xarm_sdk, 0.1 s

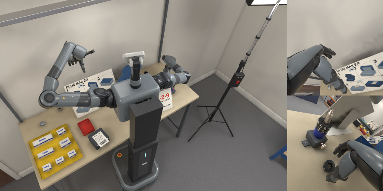R 395 -496 903, 1 0 -100, -54 84 0, 68, tips 17 3 124, 27 88 125, 6 88 124, -13 40 66. L 429 263 1334, -1 0 -100, -94 -34 1, 96, tips 17 13 122, 29 -106 123, 6 -107 125, -18 -107 121. Base. Camera -695 363 2290, 56 -32 -76, -44 -89 5
right.set_servo_cartesian([394.5, -495.6, 902.9, -179.7, 0.3, -147.5])
right.set_gripper_position(606)
right.move_thumb(16.7, 3.2, 123.9)
right.move_index(27.3, 87.9, 124.7)
right.move_middle(5.6, 88.4, 124.4)
right.move_ring(-13.1, 39.9, 66.4)
left.set_servo_cartesian([428.9, 263.2, 1334.3, 179.6, 0.3, -69.9])
left.set_gripper_position(850)
left.move_thumb(16.9, 12.6, 122.0)
left.move_index(29.1, -106.0, 123.5)
left.move_middle(5.6, -106.9, 124.6)
left.move_ring(-18.0, -107.0, 121.0)
base.move(0.0, 0.0, 0.0)

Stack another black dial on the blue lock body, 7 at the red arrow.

right.set_servo_cartesian([394.6, -495.7, 884.7, -179.4, -0.1, -142.5])
right.set_gripper_position(544)
right.move_thumb(16.6, 5.7, 123.9)
right.move_index(27.3, 82.9, 124.7)
right.move_middle(5.6, 83.4, 124.4)
right.move_ring(-13.3, 40.1, 65.7)
left.set_servo_cartesian([429.4, 263.3, 1334.1, 179.6, 0.3, -69.9])
